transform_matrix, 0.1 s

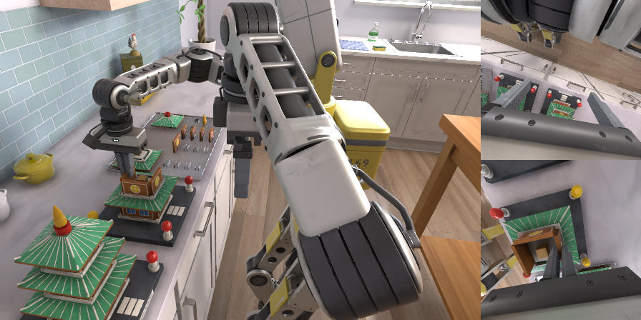R 490 32 1046, 0 0 -100, 99 -13 0, 6. L 200 259 1233, 0 0 -100, 0 100 0, 110. Base. Camera 206 669 1516, -1 -84 -55, -100 -2 4
right matrix: 0.129 0.992 0.003 0.490 0.992 -0.129 -0.004 0.032 -0.003 0.003 -1.000 1.046; gripper: 0.006
left matrix: -1.000 -0.002 0.003 0.200 -0.002 1.000 -0.002 0.259 -0.003 -0.002 -1.000 1.233; gripper: 0.110
base: 0.000 0.000 0.000

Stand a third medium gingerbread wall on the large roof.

right matrix: 0.129 0.992 0.002 0.490 0.992 -0.129 -0.004 0.032 -0.004 0.002 -1.000 1.045; gripper: 0.016
